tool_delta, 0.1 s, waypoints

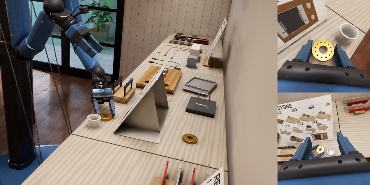R -139 281 1052, 75 64 -15, -19 0 -98, 70. L -93 581 1115, 29 56 -78, -94 0 -35, 61. Base. Camera 603, 4 38 92, 100 -10 0

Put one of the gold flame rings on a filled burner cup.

R500500500501500499500 L510499493501499500490 B500500500
